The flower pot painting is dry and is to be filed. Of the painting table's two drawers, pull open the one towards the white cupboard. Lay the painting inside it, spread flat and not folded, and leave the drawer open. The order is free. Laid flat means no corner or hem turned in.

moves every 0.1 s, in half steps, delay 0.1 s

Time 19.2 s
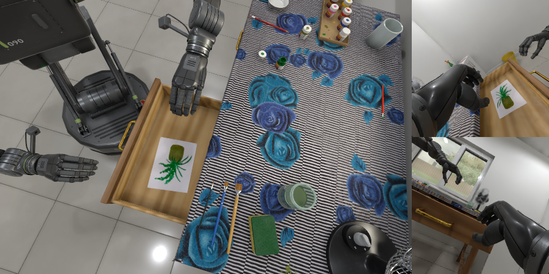C572 R422658275586551501551415486032t515523625i521570625m504570625r488571622l472573609e293643288 L490623313488589456524546585042t515482625i521425625m504425625r488424622l472423609e502592431

hold
L497498501
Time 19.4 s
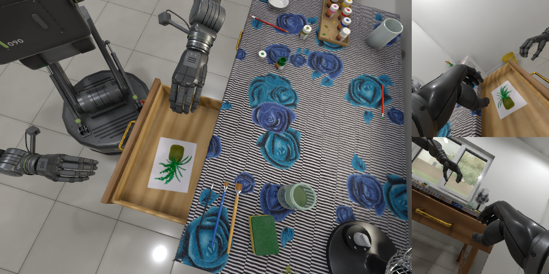C572 R422658275586551501551415486032t515523625i521570625m504570625r488571622l472573609e293643288 L490622313488589456525546585042t515482625i521425625m504425625r488424622l472423609e502593432

hold
hold
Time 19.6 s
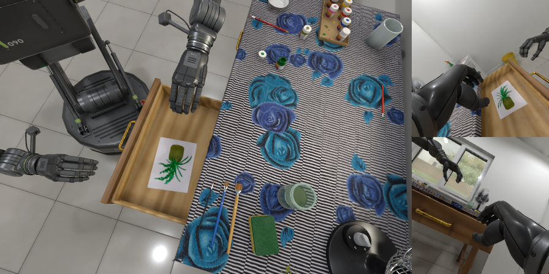C572 R422658275586551501551415486032t515523625i521570625m504570625r488571622l472573609e293643288 L490622313488589456524546585042t515482625i521425625m504425625r488424622l472423609e502593432

hold
hold
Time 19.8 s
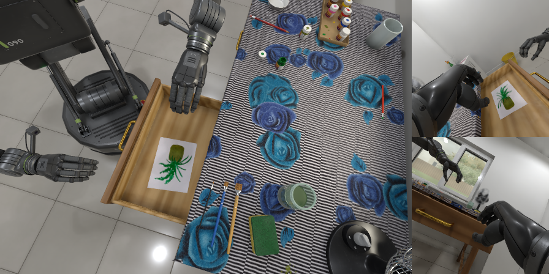C572 R422658275586551501551415486032t515523625i521570625m504570625r488571622l472573609e293643288 L490622313488589456525546585042t515482625i521425625m504425625r488424622l472423609e502593432

hold
hold
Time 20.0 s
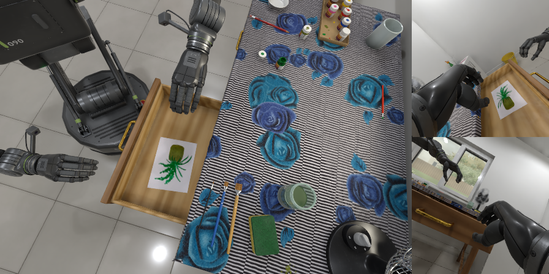C572 R422658275586551501551415486032t515523625i521570625m504570625r488571622l472573609e293643288 L490622313488589456525546585042t515482625i521425625m504425625r488424622l472423609e502593432

done
